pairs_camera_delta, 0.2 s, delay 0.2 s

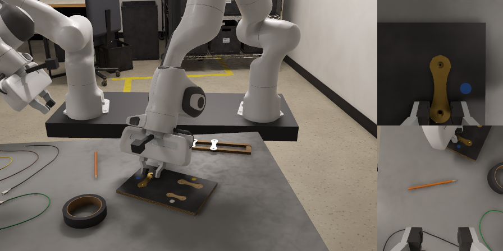R -368 -52 988, 65 70 31, 2 39 -92, 36. L -101 122 1010, -19 98 0, -91 -18 39, 21. Camera 565, 0 -90 -43

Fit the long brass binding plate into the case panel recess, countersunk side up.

L: position x=+0 y=-1 z=+0 grip=+15
